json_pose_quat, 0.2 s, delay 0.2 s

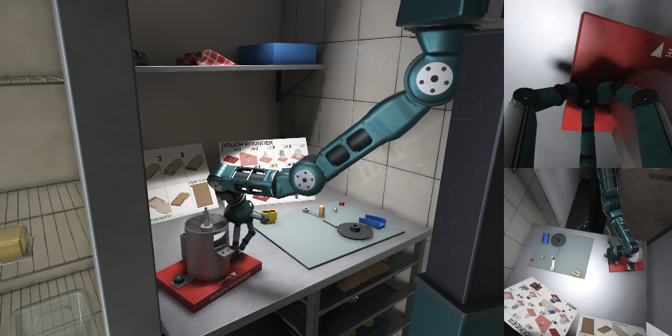R 425 342 54, -4 13 -99, -26 96 14, 33, tips 0 -24 151, 20 12 151, -23 13 152. Base. Camera -501 546 601, 92 -26 -29, -27 -96 -1
{"arm": {"position": [0.425, 0.342, 0.054], "rotation": [0.011, 0.132, -0.989, -0.068], "gripper": 0.033, "thumb": [0.000, -0.024, 0.151], "index": [0.020, 0.012, 0.151], "middle": [-0.023, 0.013, 0.152]}, "base": [0.000, 0.000, 0.000]}

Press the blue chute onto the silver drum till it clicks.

{"arm": {"position": [0.426, 0.342, 0.059], "rotation": [0.011, 0.130, -0.989, -0.068], "gripper": 0.043, "thumb": [0.000, -0.032, 0.152], "index": [0.027, 0.016, 0.152], "middle": [-0.027, 0.016, 0.152]}}
